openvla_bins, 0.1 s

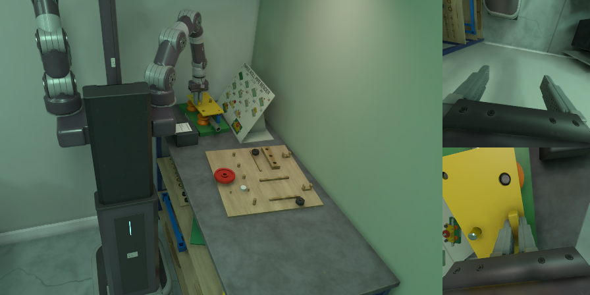R -126 -243 1992, -8 81 58, -90 19 -39, 14. L -731 -376 1665, -8 81 58, -94 13 -31, 94. Base. Camera 1082, 8 -81 -58

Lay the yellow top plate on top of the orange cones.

128 130 129 128 128 128 0 128 128 128 128 128 128 255 128 128 128
